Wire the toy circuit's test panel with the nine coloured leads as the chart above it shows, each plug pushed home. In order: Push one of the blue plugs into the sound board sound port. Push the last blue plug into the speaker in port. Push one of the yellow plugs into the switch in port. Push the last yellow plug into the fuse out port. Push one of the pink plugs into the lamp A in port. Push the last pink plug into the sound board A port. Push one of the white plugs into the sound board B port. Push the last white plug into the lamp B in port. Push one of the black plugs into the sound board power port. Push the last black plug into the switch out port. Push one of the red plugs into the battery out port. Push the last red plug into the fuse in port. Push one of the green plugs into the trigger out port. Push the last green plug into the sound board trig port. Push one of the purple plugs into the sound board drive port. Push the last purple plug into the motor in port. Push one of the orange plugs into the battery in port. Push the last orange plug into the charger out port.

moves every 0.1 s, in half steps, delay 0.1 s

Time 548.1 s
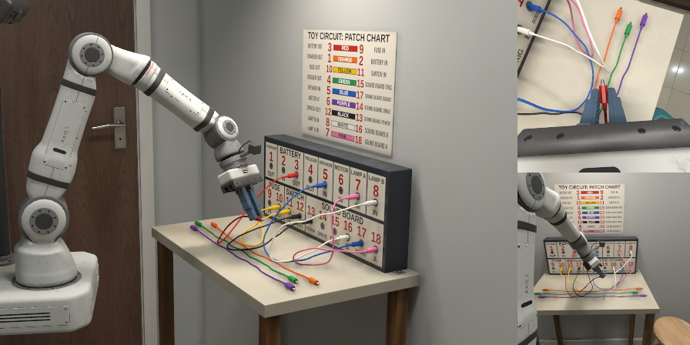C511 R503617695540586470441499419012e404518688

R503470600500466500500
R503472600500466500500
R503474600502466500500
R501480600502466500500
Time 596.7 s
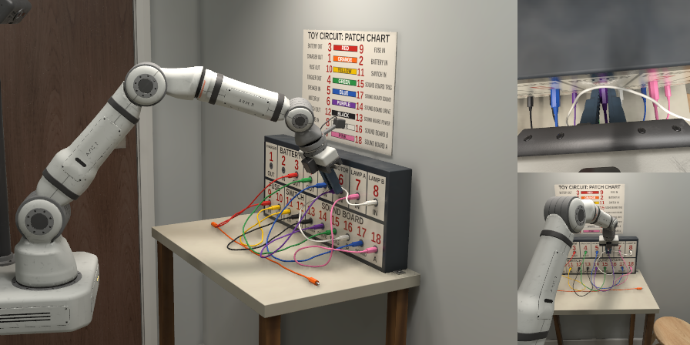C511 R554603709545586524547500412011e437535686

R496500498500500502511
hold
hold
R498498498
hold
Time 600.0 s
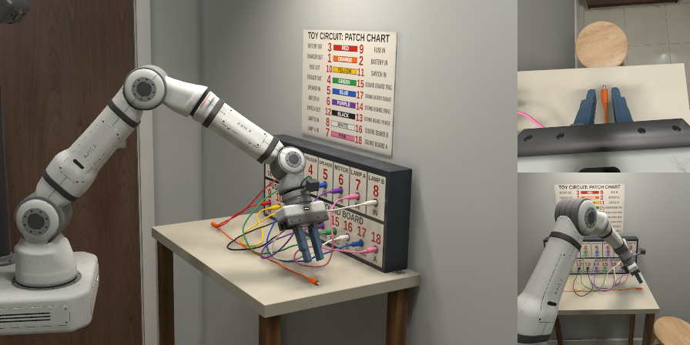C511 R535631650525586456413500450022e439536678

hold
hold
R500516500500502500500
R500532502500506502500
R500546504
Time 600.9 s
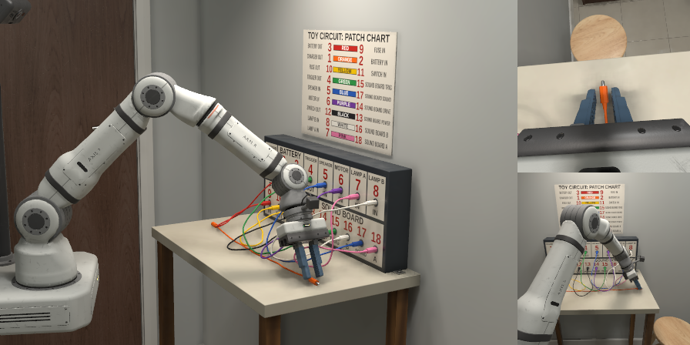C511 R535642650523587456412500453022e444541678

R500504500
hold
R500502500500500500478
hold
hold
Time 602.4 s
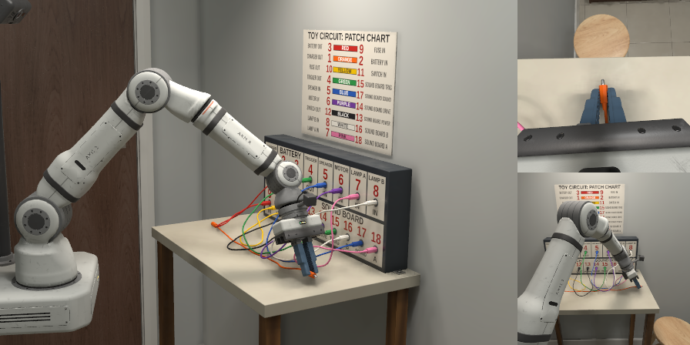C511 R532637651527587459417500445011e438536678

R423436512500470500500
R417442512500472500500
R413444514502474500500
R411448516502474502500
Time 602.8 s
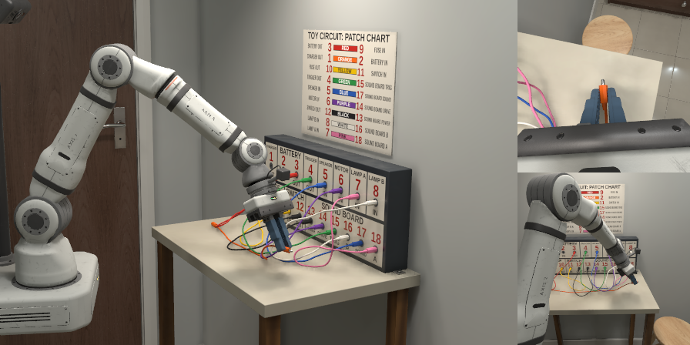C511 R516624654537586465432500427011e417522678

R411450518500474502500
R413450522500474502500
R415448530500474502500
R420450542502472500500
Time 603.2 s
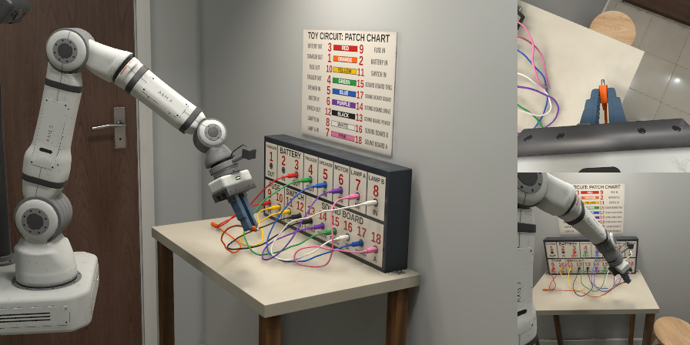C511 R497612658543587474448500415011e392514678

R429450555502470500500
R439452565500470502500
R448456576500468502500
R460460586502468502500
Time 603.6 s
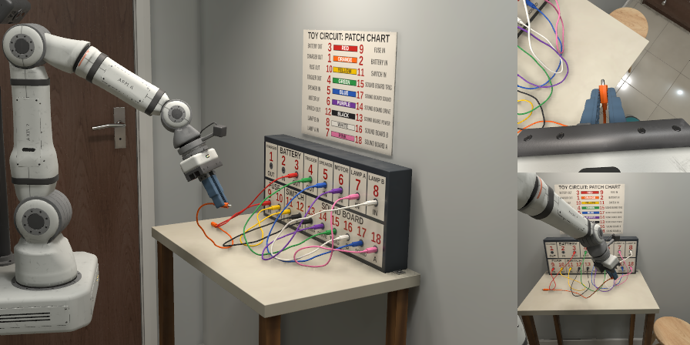C511 R481602669548586483467500406011e369513679

R470462593502470502500
R481466597502472502500
R489470602502472500500
R497474604502472500500
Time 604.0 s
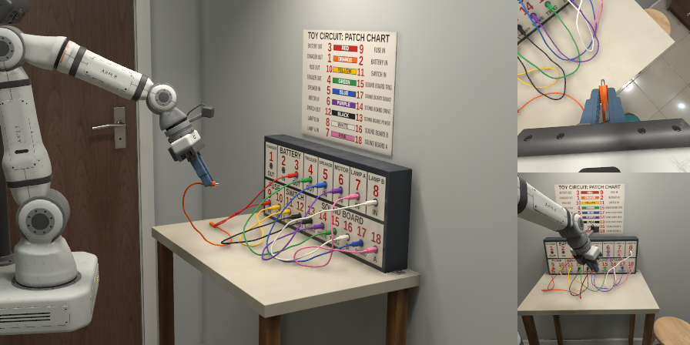C511 R474594688549587494489500401011e358514677

R503476604500474500500
R511480605500474502500
R515484605502476502500
R519492605502476500500
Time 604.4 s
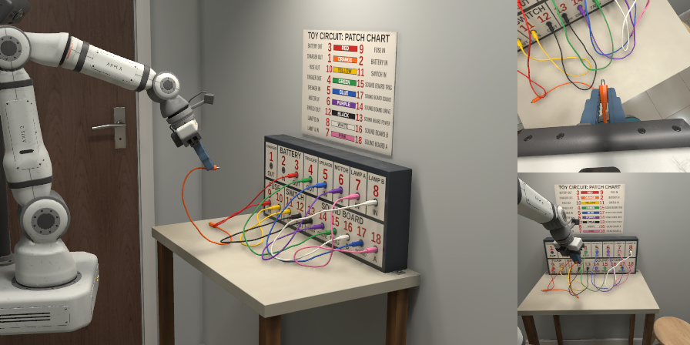C511 R474588710550587504509499400011e362514674

R525496605502478500500
R533502602502480500500
R541510598502482500500
R550520592502484500500
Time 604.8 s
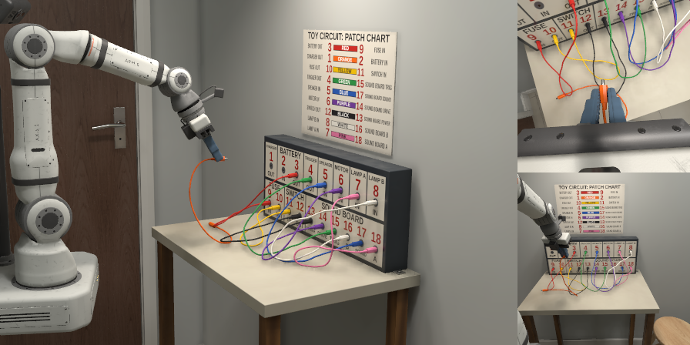C511 R479587732548587512525499403011e374513679

R558528587502488500500
R566534579500490500500
R571538573500492500500
R573540569502492500500
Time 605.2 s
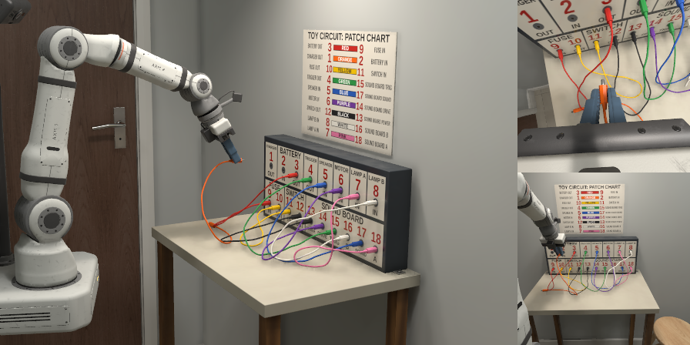C511 R491593750546587517534500406011e390515690

R573538567502492498500
R571532561502490498500
R568528553500486500500
R554520539500488500500
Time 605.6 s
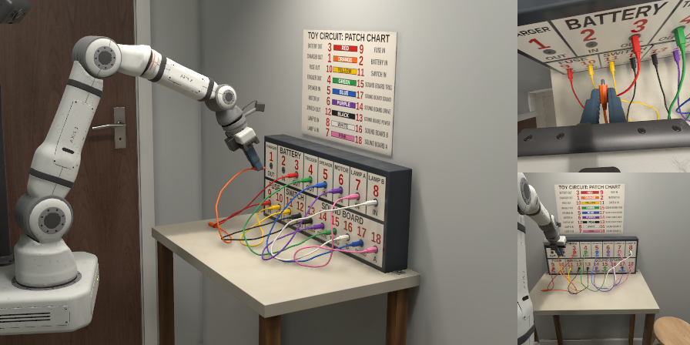C511 R506600764545587520541500409011e407521702

R537512526502492500500
R517502513502496498500
R506500502
hold
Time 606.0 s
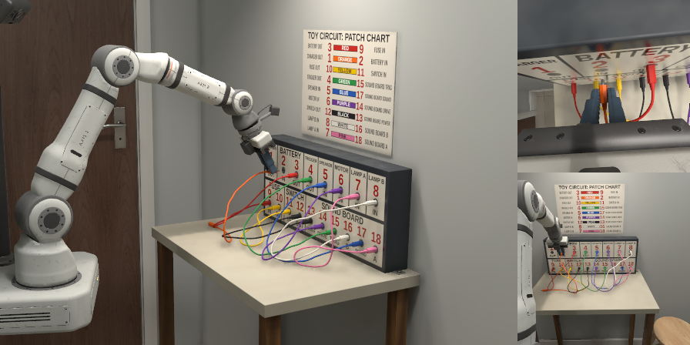C511 R515603770544587524547500412011e415526707

hold
R506500504
R512500509
R514500509498498500500
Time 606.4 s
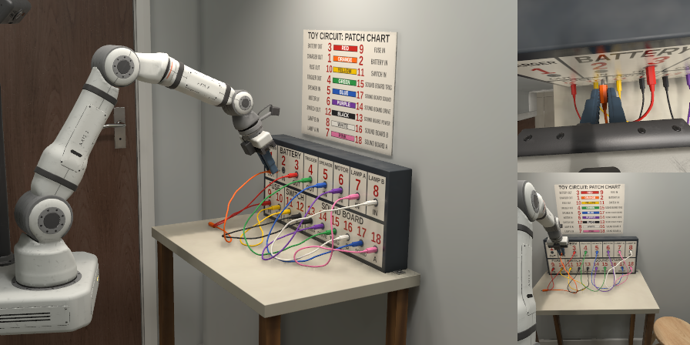C511 R515603770544587524547500412011e415526707

R514500507
R514498507
R516500509
R518500509
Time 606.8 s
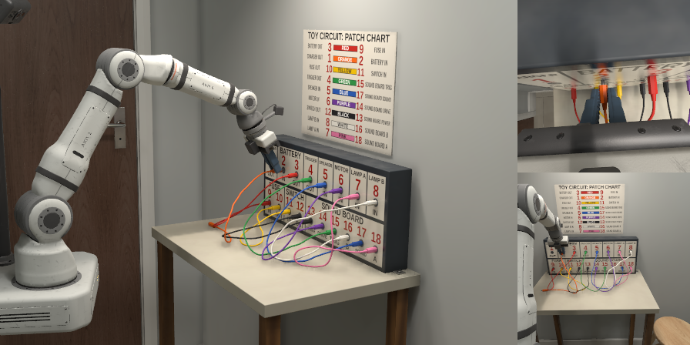C511 R518603772544587523548499412011e418528709

R518500509
R518502509
hold
R510500504
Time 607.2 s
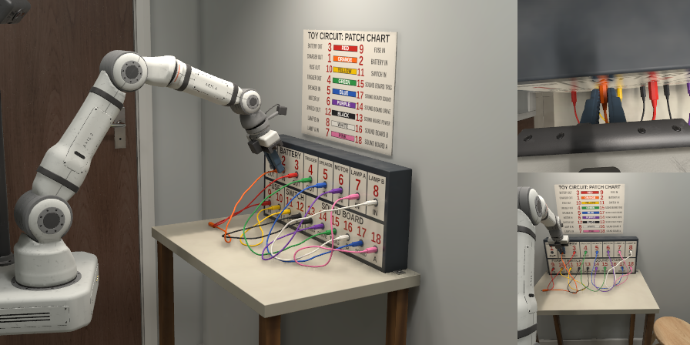C511 R519603773543587523547500412011e420529710

hold
R508500504
R504500502
R498500500
hold
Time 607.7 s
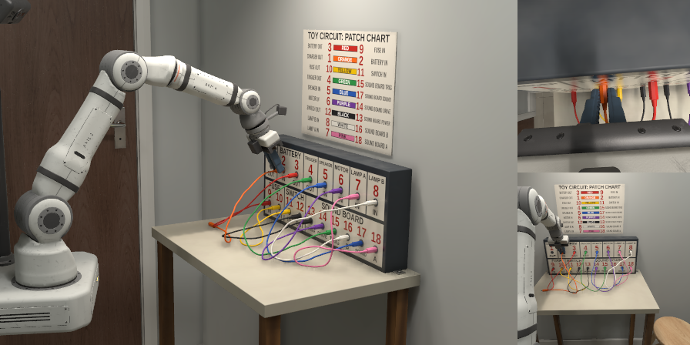C511 R519603773543587523547499412011e420529710

hold
R498500498500500500511
hold
hold
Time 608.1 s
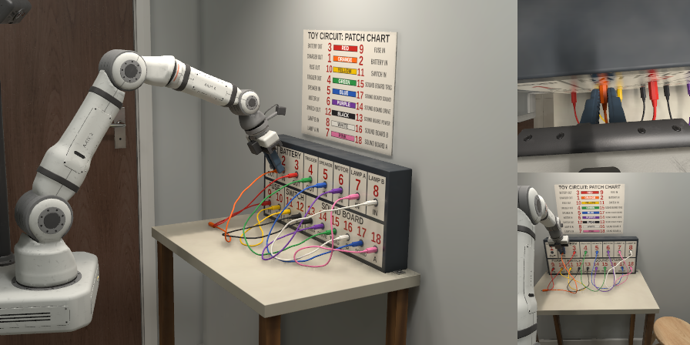C511 R519604773544587523547499412014e419528709

hold
R498498500
R494490498500494500500
R490480496502488500500
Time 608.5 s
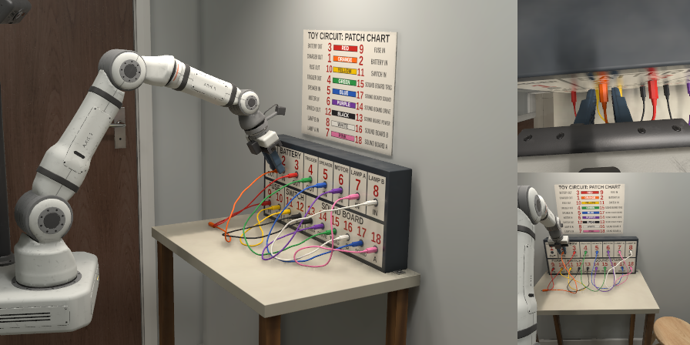C511 R519603773544587523548499412022e419528709

R482472491502480500500
R476470491500472500504
R470472491500466500500
R468478491500464500500
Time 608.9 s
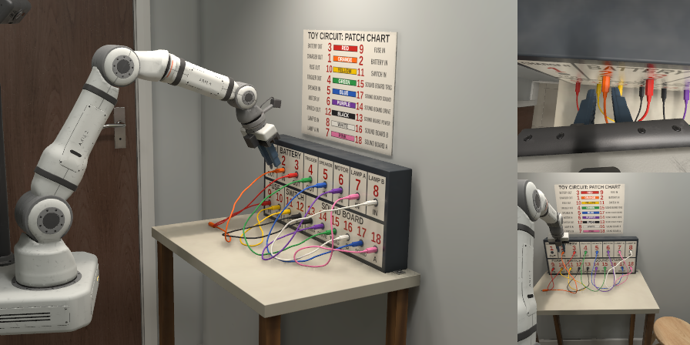C511 R515597771540586531562500422024e416525706

R466484492500464500500
R466492494500464502500
R464502496500464502500
R464506496500464500500
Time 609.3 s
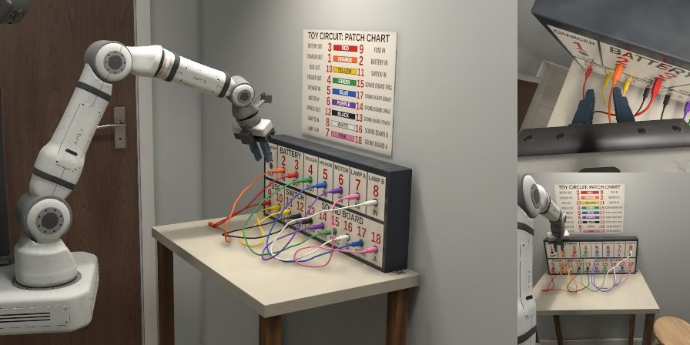C511 R507595769529587541581500442026e412523701

R460510496500464500500
R454516496500464500500
R448528498500464502500
R440536499500464502500
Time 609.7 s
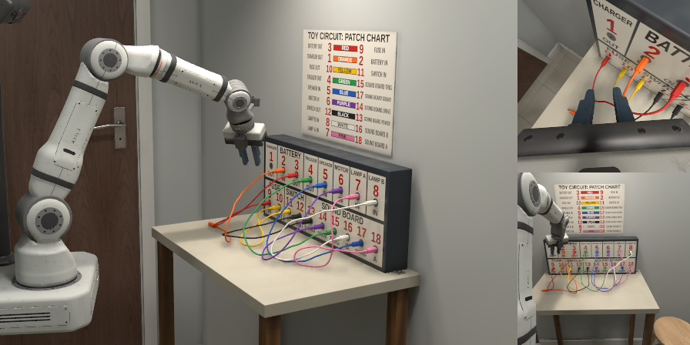C511 R498598769518586547594500466026e410521699

R434546501500464500500
R430556501500464500500
R432566501500464500500
R438570501500464500500
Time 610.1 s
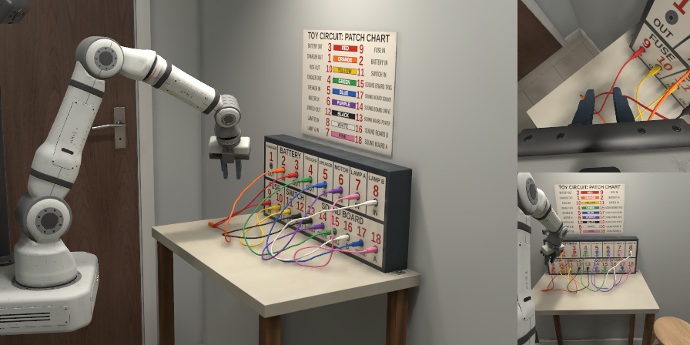C511 R484609769504587550600500492026e408520698

R446570501500464502500
R458566500500464502500
R472558501500468500500
R482548499500472500500
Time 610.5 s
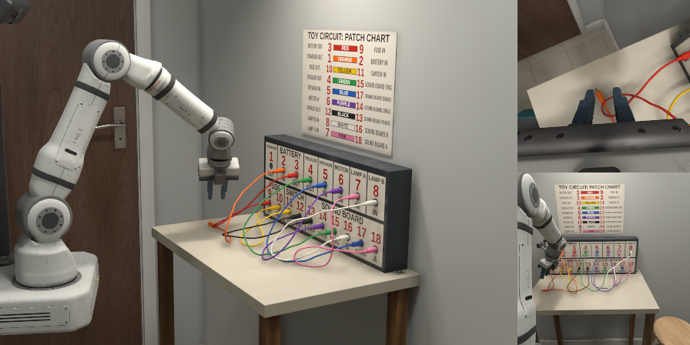C511 R473624769491587549598500519026e411522701

R492532500500478500500
R498520500500486500500
R500510500
R500502500500498500500
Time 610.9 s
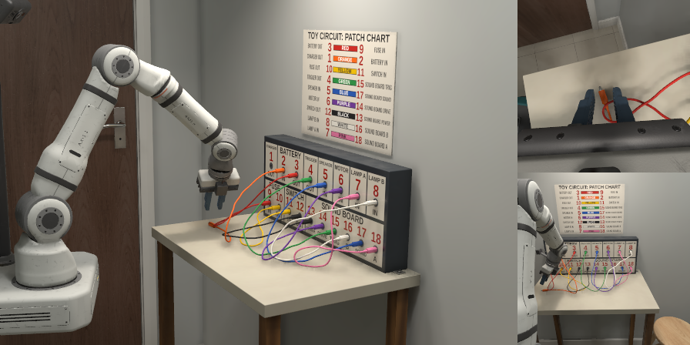C511 R471631769484587547595500533026e416525704

hold
hold
R492510508500502500500
R485524513500504500500
R488536509498504500500
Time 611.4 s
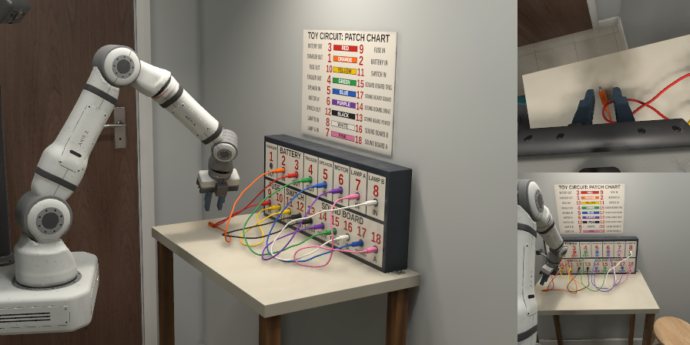C511 R471632770484587547595500533026e416525704

R496542502
R500540496
R504534492
R507522488
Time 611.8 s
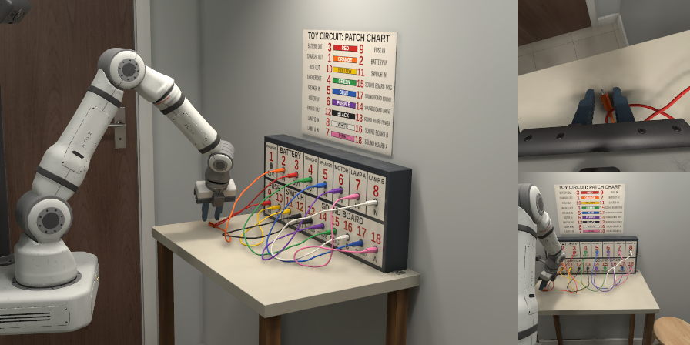C511 R469640771485587547595500531026e419528707

R509512486
R506504490
hold
hold
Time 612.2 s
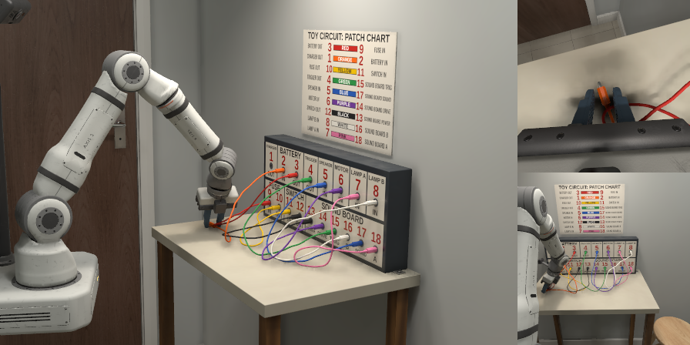C511 R471643769485587547595500531026e421529707

R500500500500502500474
hold
R500500500500500500500
hold
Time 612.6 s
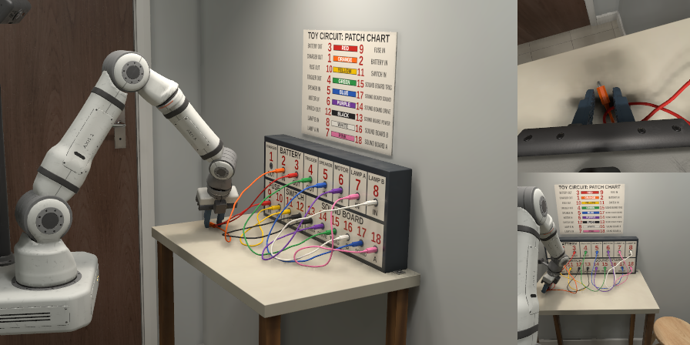C511 R471643769485587547595500530022e421529707

hold
hold
hold
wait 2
R496482498500506500500
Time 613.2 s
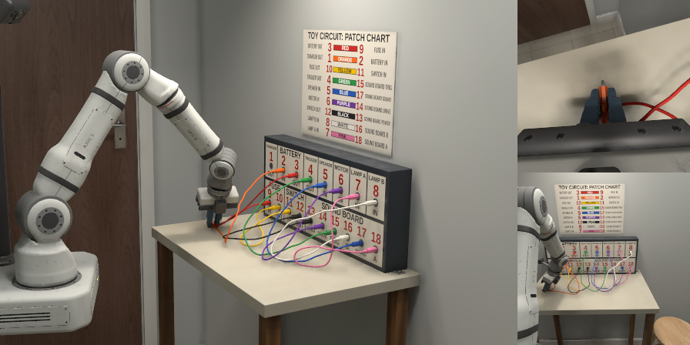C511 R471643769485587547595500531012e421529707

R492462496500514500500
R478448489500524500500
R465450484500530500500
R453460480500534500500
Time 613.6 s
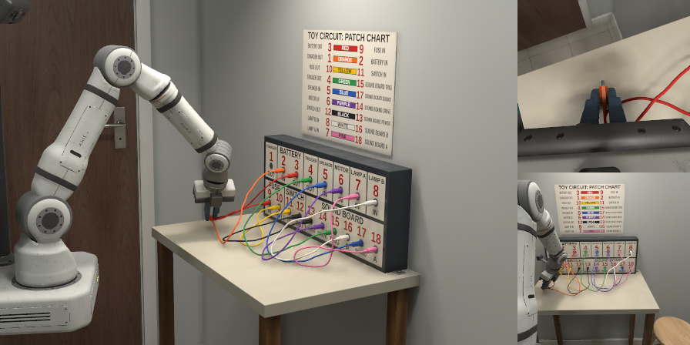C511 R469637767490587549598500520012e415524703

R451470478500538500500
R465470482500538500500
R482464493500538500500
R510452506498538500500
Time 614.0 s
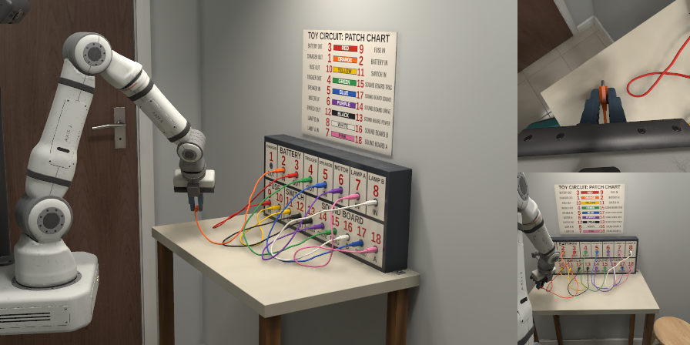C511 R460629763504587550600500493012e399517696

R531442515498538500500
R551438524500540500500
R565436531500540500500
R572442537500540500500
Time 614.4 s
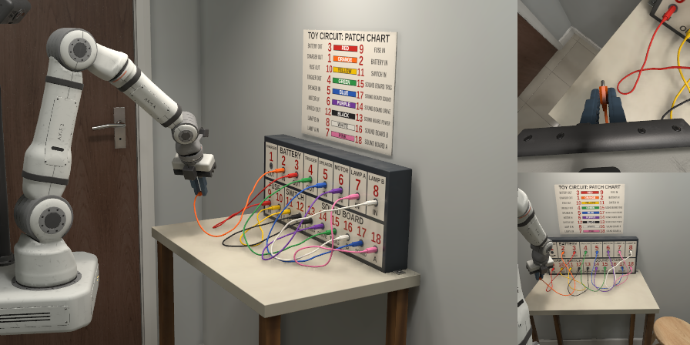C511 R465617766518587546593500464012e392515693

R580450540500540500500
R586460542500540500500
R590470542502538500500
R588482542502538498500
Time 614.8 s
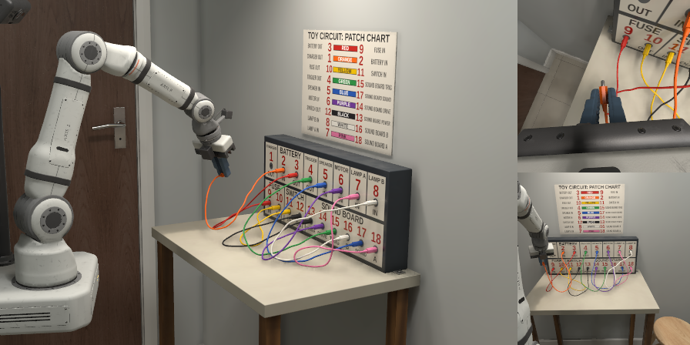C511 R482606774530587539579500439012e398517699

R582490540500540498500
R568496535500538498500
R557500531500534498500
R541500522500524500500
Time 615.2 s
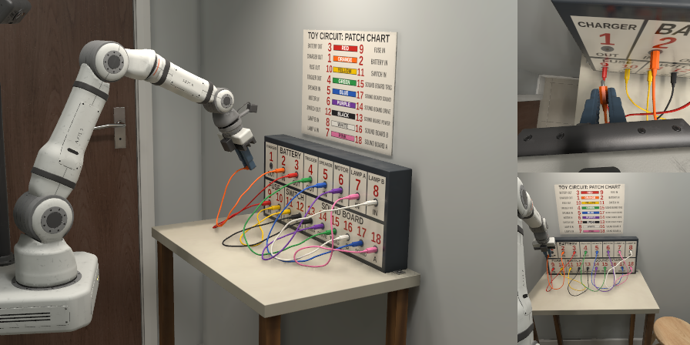C511 R500603783540587529558500419012e409524709

R525502513500516500500
hold
R502500500
hold
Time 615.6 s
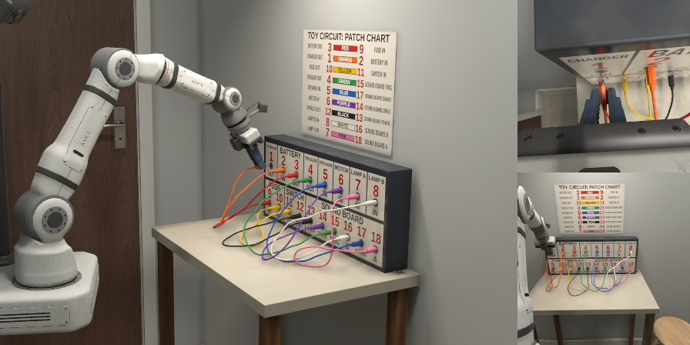C511 R506603786544587523547500412012e413527714

R500500500
R500500500500502500500
R506500504
R512500509
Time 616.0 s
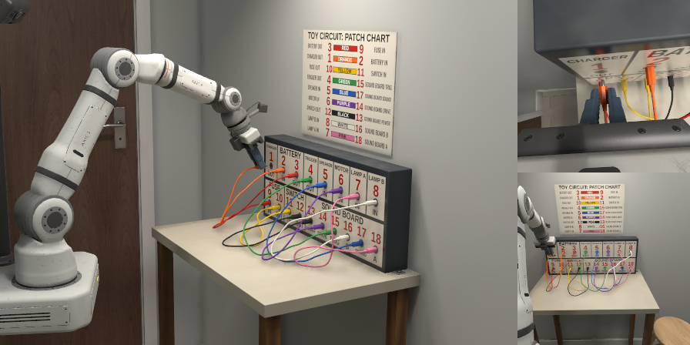C511 R507603786544587523546500411012e413527714

R514500509
R514498507502500500500
R514498507
R516500509
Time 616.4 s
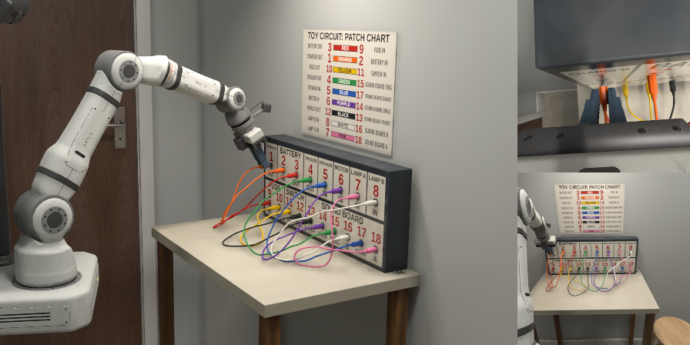C511 R509604788544587523546501411012e416529715

R518498509
R518498509
R518498509
hold
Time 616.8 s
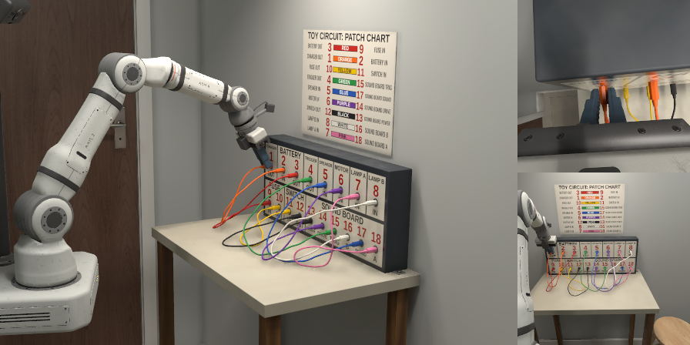C511 R511603789543587523546500411012e418531717

hold
R504498500
R498498498
hold
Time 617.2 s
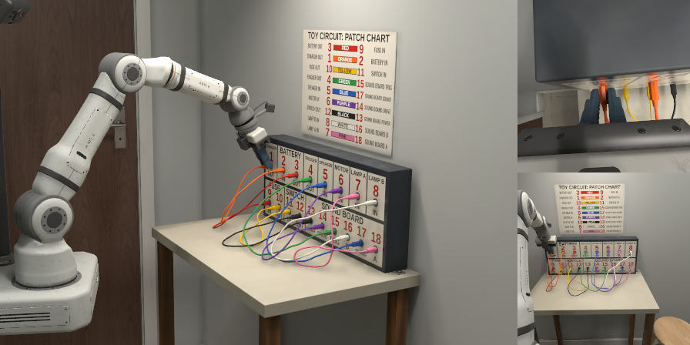C511 R511603789543587523546501411012e418531717

R498498498
hold
hold
R498498498500500500510
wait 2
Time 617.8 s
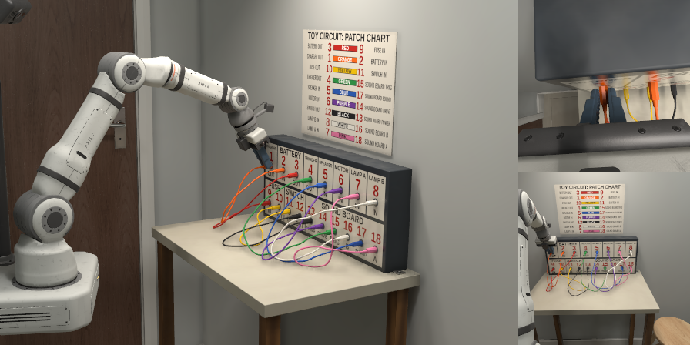C511 R511604789544587524546501411014e417530716

hold
R496492496
R488478489
R481462477
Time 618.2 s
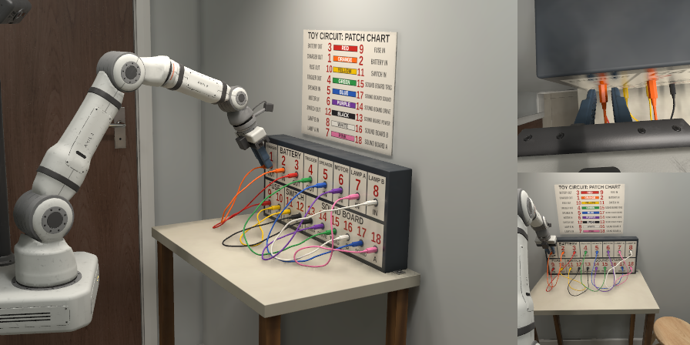C511 R510602788544587524546501411022e417530716

R480450459
R481444441500500500540
R483446427500500500540
R488452417498500500540
